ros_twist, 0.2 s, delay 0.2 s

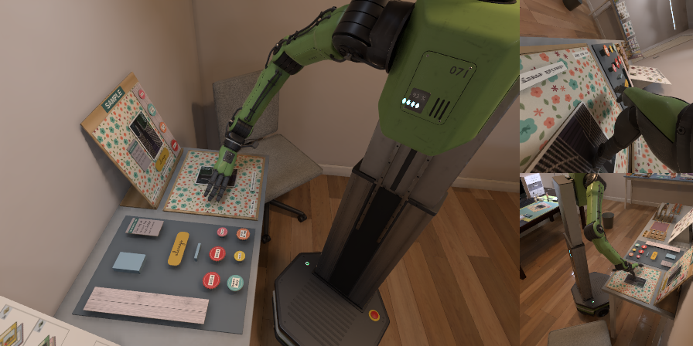R 206 -501 17, 36 -34 -87, 76 65 6, 96, tips 11 -3 123, 27 143 97, 4 136 116, -15 134 108. Base. Camera 648 70 761, -55 -46 -69, -67 74 4

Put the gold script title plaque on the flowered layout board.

twist: {linear: {x: 0.191, y: 0.046, z: 0.065}, angular: {x: -0.29, y: 0.03, z: -0.15}}
gripper: {position: 0.096}
thumb: {thumb_x: 0.000, thumb_y: 0.000, thumb_z: 0.000}
index: {index_x: 0.000, index_y: 0.000, index_z: 0.000}
middle: {middle_x: 0.000, middle_y: 0.000, middle_z: 0.000}
ring: {ring_x: 0.000, ring_y: 0.000, ring_z: 0.000}
cmd_vel: {linear: {x: 0.000, y: 0.000}, angular: {z: 0.00}}
